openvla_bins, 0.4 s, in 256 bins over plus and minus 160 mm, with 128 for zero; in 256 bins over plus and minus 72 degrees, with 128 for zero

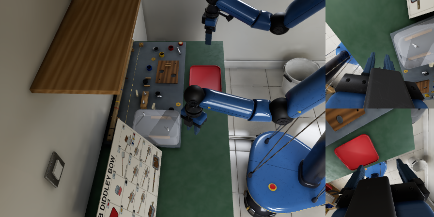R 244 -371 1431, 8 59 80, 31 -78 55, 94. L 130 85 1190, 8 59 80, -78 -46 42, 28. Base. Camera 1142, -8 -59 -80

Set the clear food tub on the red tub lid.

128 128 128 128 128 128 255 128 128 128 128 128 128 76 164 128 128
